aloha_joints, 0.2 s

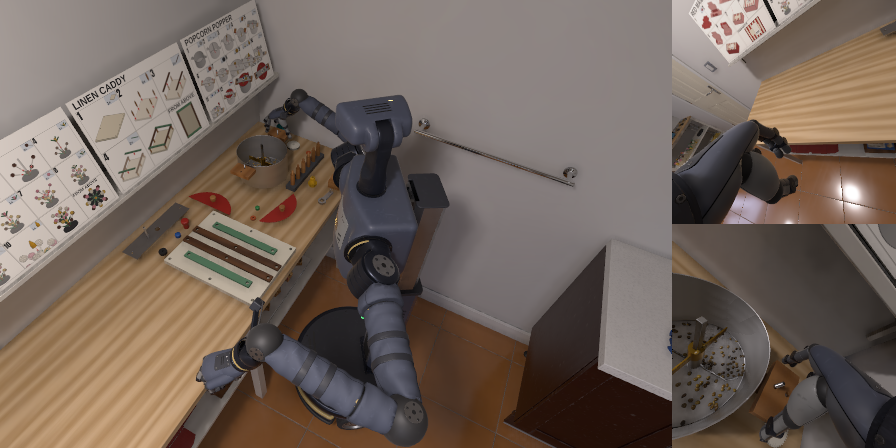R joints -34 54 61 89 59 -71 -5, 303 -730 978, -4 -3 -100, 86 -50 -2, 96, tips 15 -9 124, 23 100 126, 7 103 125, -10 41 66, -22 40 58. L joints 112 95 -96 126 79 -73 32, 430 399 1123, 0 0 -100, -100 0 0, 33, tips 14 -23 124, 23 -70 125, 6 -71 125, -10 -40 66, -22 -39 60. Torso joints 745. Base. Camera 274 784 2090, -12 -65 -75, -99 10 7
[1.960, 1.660, -1.675, 2.199, 1.372, -1.273, 0.566, 0.34, 0.014, -0.023, 0.124, 0.023, -0.070, 0.125, 0.006, -0.071, 0.125, -0.010, -0.040, 0.066, -0.022, -0.039, 0.060, -0.602, 0.940, 1.073, 1.546, 1.034, -1.247, -0.089, 1.00, 0.015, -0.009, 0.124, 0.023, 0.100, 0.126, 0.007, 0.103, 0.125, -0.010, 0.041, 0.066, -0.022, 0.040, 0.058, 0.745, 0.000, 0.000, 0.000]

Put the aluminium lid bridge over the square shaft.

[1.960, 1.661, -1.675, 2.199, 1.372, -1.272, 0.566, 0.34, 0.014, -0.022, 0.124, 0.023, -0.070, 0.125, 0.006, -0.071, 0.125, -0.010, -0.040, 0.066, -0.021, -0.039, 0.060, -0.607, 0.946, 1.098, 1.565, 1.034, -1.276, -0.075, 1.00, 0.015, -0.010, 0.124, 0.023, 0.103, 0.125, 0.007, 0.103, 0.125, -0.010, 0.041, 0.066, -0.022, 0.040, 0.058, 0.745, 0.000, 0.000, 0.000]
